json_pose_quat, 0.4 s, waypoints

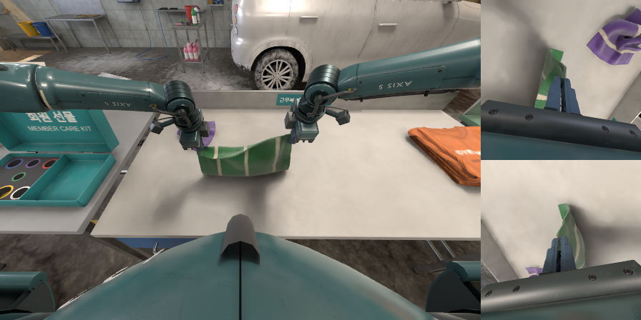R 513 -166 1042, 32 0 -95, -95 0 -32, 3. L 517 134 1010, 31 0 -95, 95 0 31, 4. Base. Head 0 48. Camera 108 0 1391, 67 0 -74, 0 -100 0
{"right": {"position": [0.513, -0.166, 1.042], "rotation": [0.115, -0.697, 0.699, -0.112], "gripper": 0.003}, "left": {"position": [0.517, 0.134, 1.010], "rotation": [0.112, 0.698, 0.699, 0.111], "gripper": 0.004}, "base": [0.000, 0.000, 0.000], "head": [0.000, 0.837]}

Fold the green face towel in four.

{"right": {"position": [0.473, -0.167, 1.027], "rotation": [0.106, -0.701, 0.698, -0.103], "gripper": 0.000}, "left": {"position": [0.481, 0.135, 0.995], "rotation": [0.103, 0.699, 0.699, 0.108], "gripper": 0.000}, "head": [-0.003, 0.836]}
